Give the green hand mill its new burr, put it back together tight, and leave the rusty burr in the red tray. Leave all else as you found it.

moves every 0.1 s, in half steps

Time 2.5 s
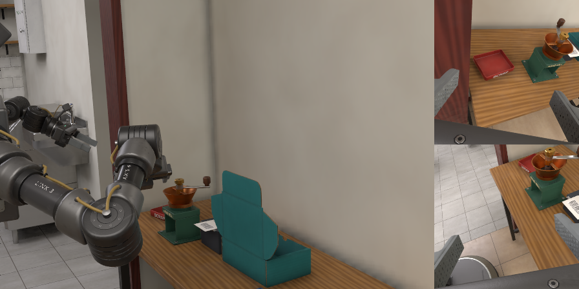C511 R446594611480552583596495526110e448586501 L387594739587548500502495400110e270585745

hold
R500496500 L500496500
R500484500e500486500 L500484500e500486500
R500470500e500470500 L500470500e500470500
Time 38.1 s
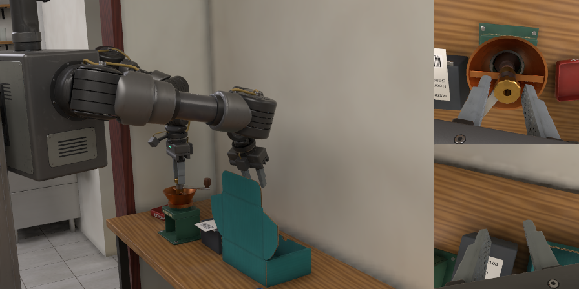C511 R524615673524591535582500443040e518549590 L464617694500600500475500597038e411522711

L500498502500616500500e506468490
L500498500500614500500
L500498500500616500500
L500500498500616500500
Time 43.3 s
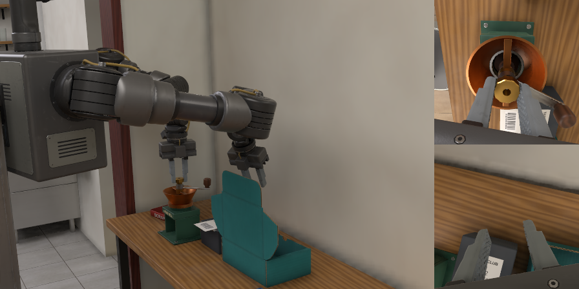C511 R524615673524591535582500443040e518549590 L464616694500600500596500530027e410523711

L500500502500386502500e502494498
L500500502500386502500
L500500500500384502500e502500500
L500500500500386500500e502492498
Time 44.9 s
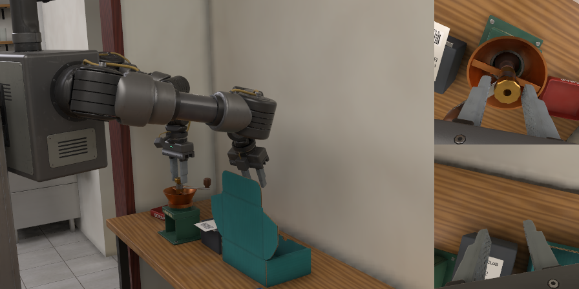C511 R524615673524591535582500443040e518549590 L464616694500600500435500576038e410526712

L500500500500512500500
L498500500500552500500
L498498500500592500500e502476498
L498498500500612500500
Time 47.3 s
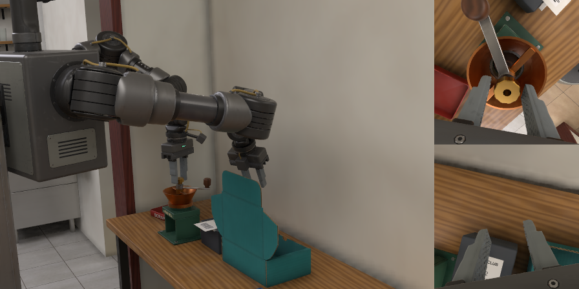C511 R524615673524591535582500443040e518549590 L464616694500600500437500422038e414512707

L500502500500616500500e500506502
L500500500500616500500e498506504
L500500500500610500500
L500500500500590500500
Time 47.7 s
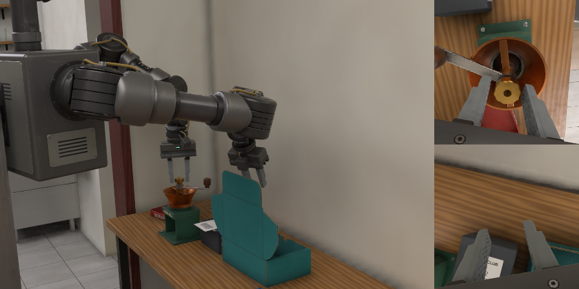C511 R524615673524591535582500443040e518549590 L464617695500600500400500493038e414512707

L500498500500566500500
L500498500500534500500
L498500500500512500500
hold
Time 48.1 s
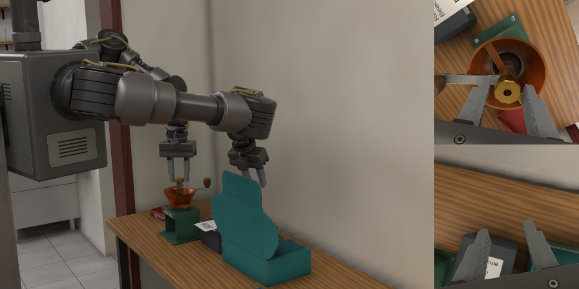C511 R524615673524591535582500443040e518549590 L464616695500600500403500524038e414510705

L500500500500500500462
hold
hold
hold
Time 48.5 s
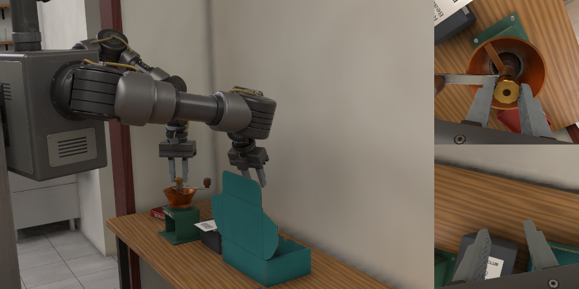C511 R524615673524591535582500443040e518549590 L464616695500600500403500525028e414510705

L500500500498488500500
L500500498500448500500
L500500498500408500500
L500498500500390500500
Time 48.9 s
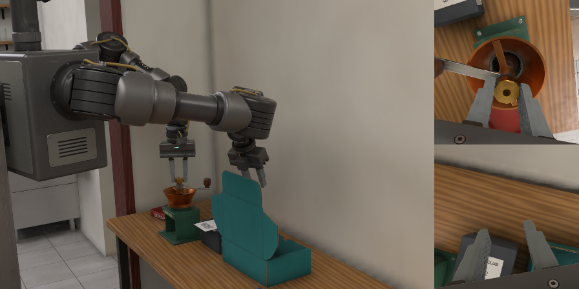C511 R524615673524591535582500443040e518549590 L464616695500600500401500490027e414513707

L500498500500386500500
L502498500500386500500
L502498500500386500500
L502498500500386500500
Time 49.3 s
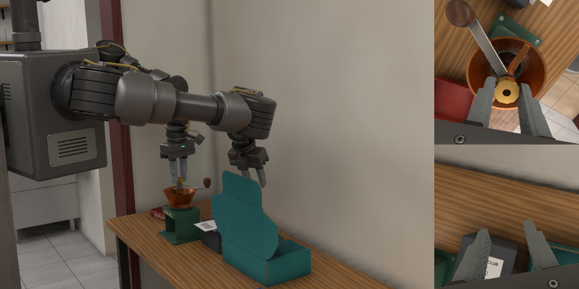C511 R524615673524591535582500443040e518549590 L464616695500600500440499420027e412519710

L502498500500384500500
L502498500500384500500
L502498500500386500500e498506502
L502498500500384500500
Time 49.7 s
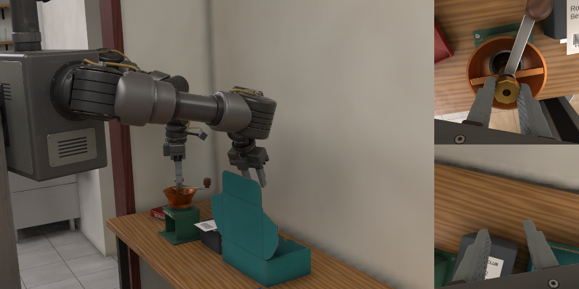C511 R524615673524591535582500443040e518549590 L464616695500600499509499400027e410523711

L502498500500384500500e500494498
Re500498500 L502498500500386500500
L502498500500386502500e504496496
L502498500500384502500e502496500
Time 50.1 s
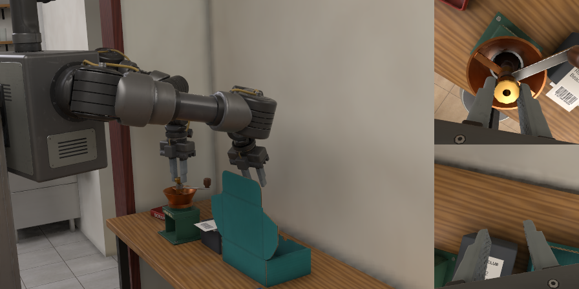C511 R525615673524590535582500443040e518548590 L464616694500600499586500449027e410523711

L502498500500386502500e504494496
L500498500500386502500e502496498
L500498500500386502500e502498498
L500498500500384502500e502500498
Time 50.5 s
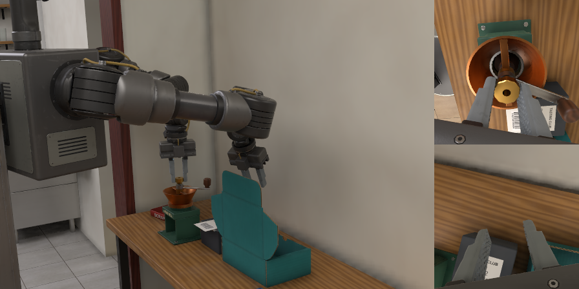C511 R524615673524591535582500443040e518548590 L464616694500600500596500529027e410523711

L500498500500384502500e502500498
L500498500500386502500e502498498
L500498500500386502500e502500498
L500500500500384500500e500498500
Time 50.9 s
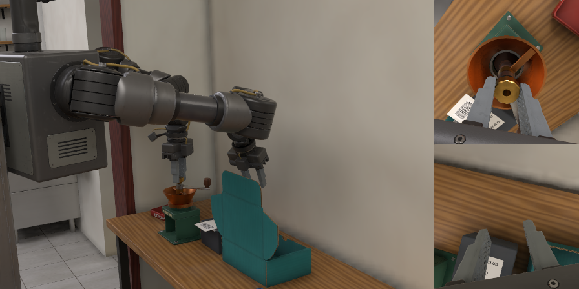C511 R524615673524591535582500443040e518549590 L464616695500600500542500591027e411523711

L500500500500386500500e500500500
L500498500500384500500e500500500
L500500500500388500500e500500500
L500500500500410500500
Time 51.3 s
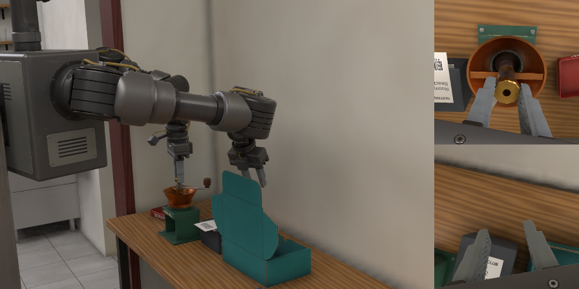C511 R524615673524591535582500443040e518549590 L464616695500600500461500592027e411523711

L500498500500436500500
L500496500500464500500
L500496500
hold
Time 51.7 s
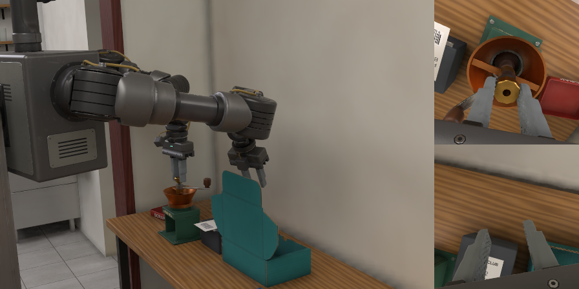C511 R524615673524591535582500443040e518549590 L464616695500600500436500576027e410524711

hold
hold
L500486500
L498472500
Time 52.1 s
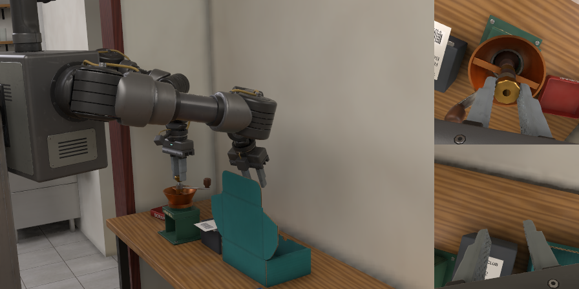C511 R525615673524591535582500443040e518549590 L464614695500600500436500577027e410524712

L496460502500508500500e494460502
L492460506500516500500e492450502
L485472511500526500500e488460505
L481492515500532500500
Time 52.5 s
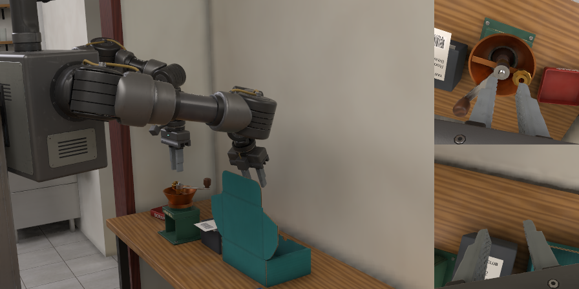C511 R524615673524591535582500443040e518549590 L462607696500600500447500585017e408515712

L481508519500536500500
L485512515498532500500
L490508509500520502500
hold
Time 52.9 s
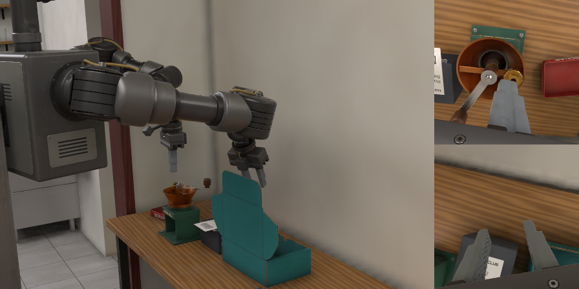C511 R524615673524591535582500443040e518549590 L459609699500600500464500593000e406515714

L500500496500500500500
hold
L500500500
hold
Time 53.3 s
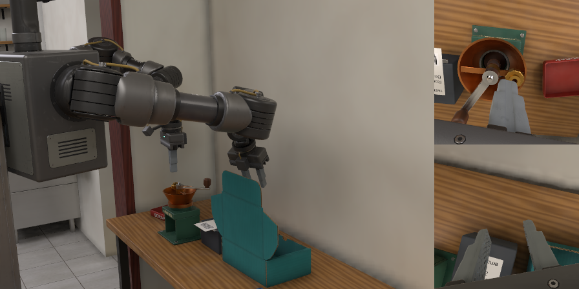C511 R524615673524591535582500443040e518549590 L459609699500600500464500593000e406515714

L500500500500502500540
L500500500500506498540
L500500500498514494540
L502500502496522492528
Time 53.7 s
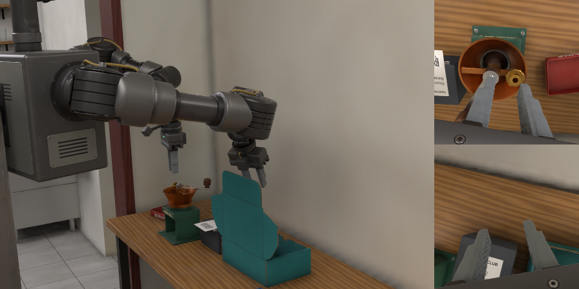C511 R525615673524591535582500443040e518549590 L460609699502600499470502596035e405515715

L502502504495530490500
L502504504495534488500
L500502504495536488500
L502502504495534488500
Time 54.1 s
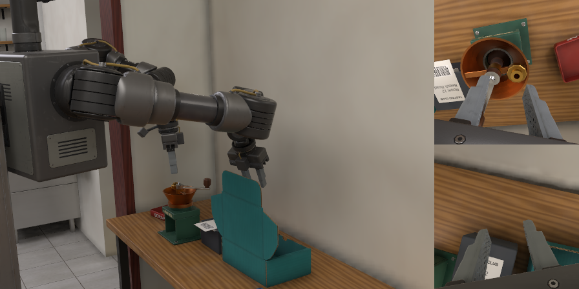C511 R524615673524591535582500443040e518549590 L460610700510599493495507600041e400516719

L502502502495534488500
L502502502495534488500
L502502504497534488500e481498511
L502502504497534488500
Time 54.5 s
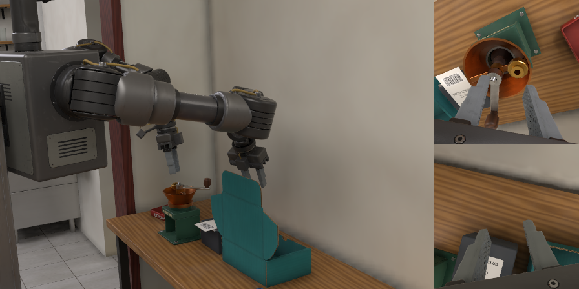C511 R524615673524591535582500443040e518549590 L460610700516598487521509597041e395516722

L502502502495534488500
L500502502495534488500
L500502502495534488500
L500504504495534488500
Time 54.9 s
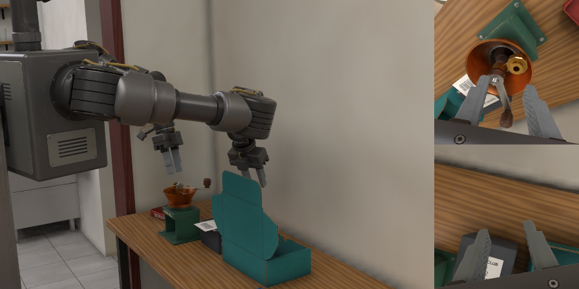C511 R524615673524591535582500443040e518549590 L461611701520596479546510588041e391517724

L500504504495534488500
L500504502495534488500
L500506502495534488500
L500506502495534488500e496502502
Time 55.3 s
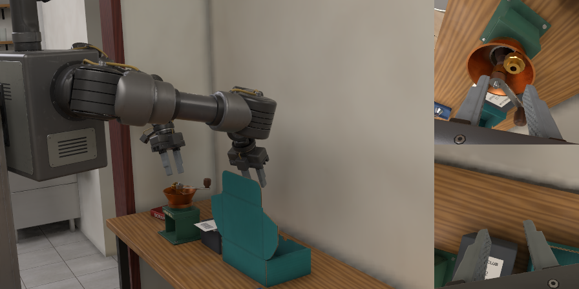C511 R524615673524591535582500443040e518549590 L461612702522593469567508574041e389519726

L500506502495534488500
L500506502497534488500
L498510502497534488500
L498514502495534488500
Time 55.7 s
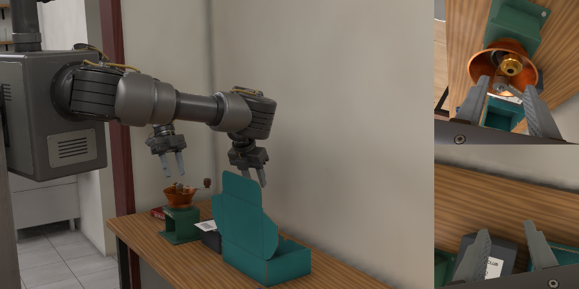C511 R524615673524591535582500443040e518549590 L460614702521590461584504554041e389520726

L500518502495532488500
L500526502496522492500
L500532500498512496500
L498530498
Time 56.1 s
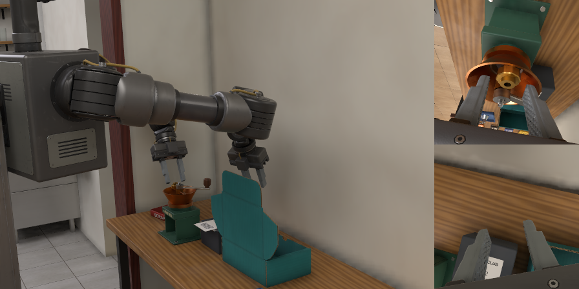C511 R524615673524591535582500443040e518549590 L460620702520587456591500541041e391524725

L500522500
L500512500
hold
hold
hold
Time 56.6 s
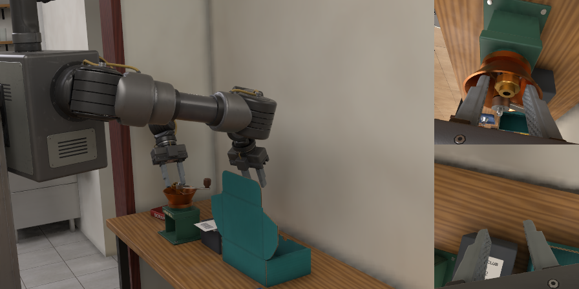C511 R524615673524591535582500443040e518549590 L460622702520587456591500542041e391527725

L500498500500500498492
hold
L500502500
hold
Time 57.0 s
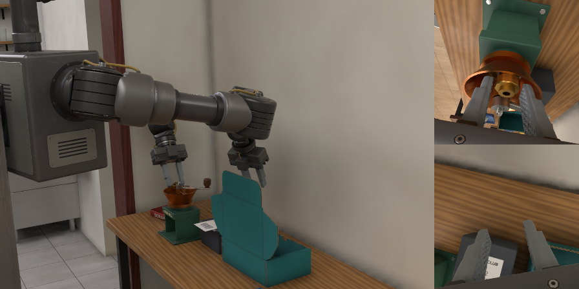C511 R524615673524591535582500443040e518549590 L460622702521587456591499542033e391527725

L500502500500500500467
hold
hold
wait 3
L500488500
